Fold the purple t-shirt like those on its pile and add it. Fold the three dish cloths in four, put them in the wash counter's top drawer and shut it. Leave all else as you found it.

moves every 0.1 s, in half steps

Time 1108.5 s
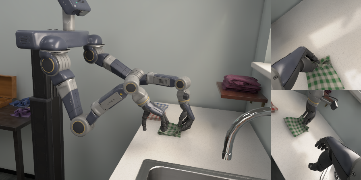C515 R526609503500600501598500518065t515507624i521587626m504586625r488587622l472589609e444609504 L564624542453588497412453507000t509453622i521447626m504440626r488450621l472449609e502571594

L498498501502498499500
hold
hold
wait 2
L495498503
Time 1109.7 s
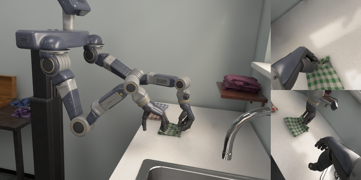C515 R526609503500600501598500518065t515507624i521587626m504586625r488587622l472589609e444609504 L564624542453588497412453507000t509453622i521448625m503440626r488448621l472447609e502571594

Lt506518502i500486500m501494499r500484501l500486500
Lt507520503i500486500l500490500
Lt503515501i500490500m500495500r500493500l500493500
Lt501505500i500497500l500495500
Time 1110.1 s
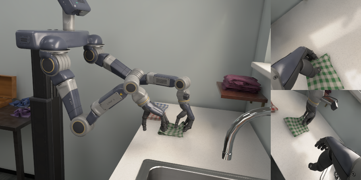C515 R526609503500600501598500518065t515507624i521587626m504586625r488587622l472589609e444609504 L564624542453588497412453507025t516473624i521433626m504434625r488434622l472435609e502571594

Lt500501500
Li500501500
L497500504
hold
hold
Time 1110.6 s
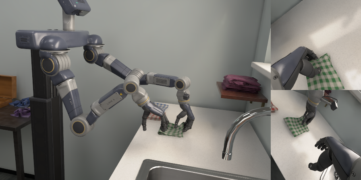C515 R526609503500600501598500518065t515507624i521587626m504586625r488587622l472589609e444609504 L564625542453588497412453507025t515473624i521434626m504433625r487433622l472432609e502571594

L496498502498500501500
hold
hold
hold
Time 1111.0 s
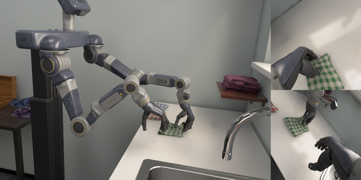C515 R526609503500600501598500518065t515507624i521587626m504586625r488587622l472589609e444609504 L564625542452588496412453507025t515473624i521434626m504433625r487433622l472432609e502571594

L498498501501500497500
L498498501500500496500
L501498502499500489500
L503498501501502484500
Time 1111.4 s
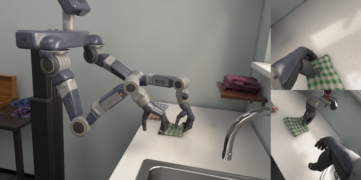C515 R526609503500600501598500518065t515507624i521587626m504586625r488587622l472589609e444609504 L564625542458591497410458507025t515473624i521434626m504433625r487433622l472432609e502573596

L504496500501504479500e497520521
L506496499499504476500
L509498500498502474500
L511498499500502473500
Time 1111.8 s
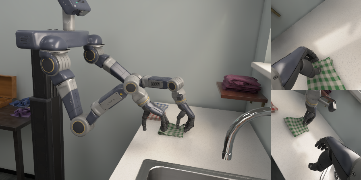C515 R526609503500600501598500518065t515507624i521587626m504586625r488587622l472589609e444609504 L567624541475597498404475509025t515473624i521434626m504433625r487433622l472432609e500579601

L513496498501504475500
L516496497501506475500
L520494495500506473500
L521494497500506473500
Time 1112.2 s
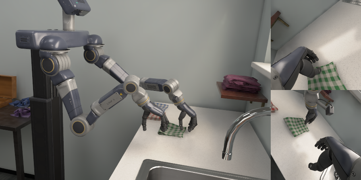C515 R526609503500600501598500518065t515507624i521587626m504586625r488587622l472589609e444609504 L572624540494600499401494513025t515473624i521434626m504433625r487433622l472432609e499583604

L520490499500508478500
L519488502499508480500
L514478502499508485500
L507472505497506490500
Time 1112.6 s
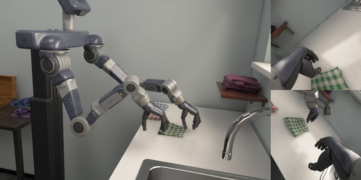C515 R526609503500600501598500518065t515507624i521587626m504586625r488587622l472589609e444609504 L577620540507600499402507519025t515473624i521434626m504433625r487433622l472432609e498585607

L501470506497504495500
L496472506499504498500
L492470506501506497500
L490470507
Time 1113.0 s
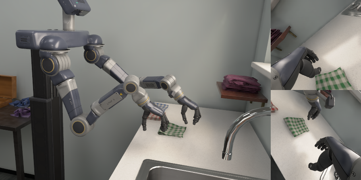C515 R526609503500600501598500518065t515507624i521587626m504586625r488587622l472589609e444609504 L576614542510599498403510523025t515473624i521434626m504433625r487433622l472432609e498585609

L486474507500504500500
L486478507
L487486506500502500500
L490492503
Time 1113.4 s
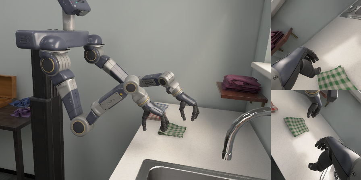C515 R526609503500600501598500518065t515507624i521587626m504586625r488587622l472589609e444609504 L574610543510599498404510524025t515473624i521434626m504433625r487433622l472432609e498586611

hold
L498498501
L498498501
hold
Lt500504500i500496500m500496500r500496500l501495500
L495498503t500512500i500488500m500488500r500489500l501488500
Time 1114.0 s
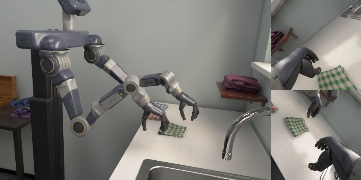C515 R526609503500600501598500518065t515507624i521587626m504586625r488587622l472589609e444609504 L574610543510599498404510524027t515474625i521433626m504432625r487432622l472430609e498586611

L490498503t500520500i500480500m500481500r500484500l499480500
L484500503t500517500i500483500m500483500r500486500l500486500
L479500503499500503500r500488500
L475500503500500504500l501497499e499502507
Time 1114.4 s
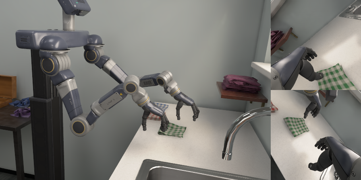C515 R526609503500600501598500518065t515507624i521587626m504586625r488587622l472589609e444609504 L571610543509600498403509524066t515493625i521413626m504412626r487414622l472412610e497587612

L472500502
L472502502501500502500i500499500
L473504504502500504500
L473504504500500504500
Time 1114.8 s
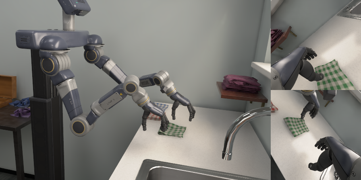C515 R526609503500600501598500518065t515507624i521587626m504586625r488587622l472589609e444609504 L565611543507600498403507524069t515495625i521412626m504411625r487411622l473409609e496589613

L475506503500502504500
L477506502
L477506502502500504500
L477508502
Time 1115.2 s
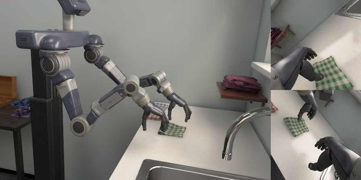C515 R526609503500600501598500518065t515507624i521587626m504586625r488587622l472589609e444609504 L560612544504600499403504525069t515495625i521411626m504411625r487411622l473409609e494591614

L479510502500500504500
L479514502
L480516501501500502500
L483518502501500502500
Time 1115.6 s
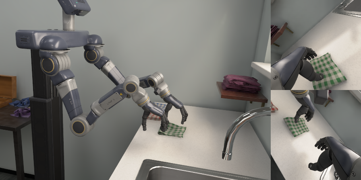C515 R526609503500600501598500518065t515507624i521587626m504586625r488587622l472589609e444609504 L556616544502600499403502525069t515495625i521411626m504411625r487411622l473409609e492594615

L486518503502500504500
L490512503
L494506501
L496502500
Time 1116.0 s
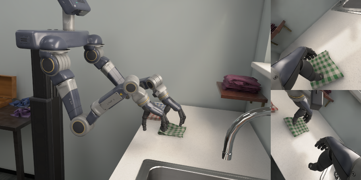C515 R526609503500600501598500518065t515507624i521587626m504586625r488587622l472589609e444609504 L554618544500600500403500525069t515495625i521411626m504411625r487411622l473409609e491595615

hold
hold
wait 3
L500498500
hold
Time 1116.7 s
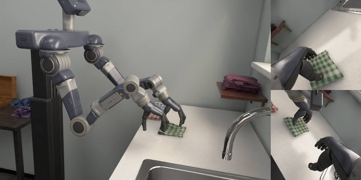C515 R526609503500600501598500518065t515507624i521587626m504586625r488587622l472589609e444609504 L554619544500600500403500525069t515495625i521411626m504411625r487411622l473409609e491595615

hold
hold
L496508502
L496518502
L499524503
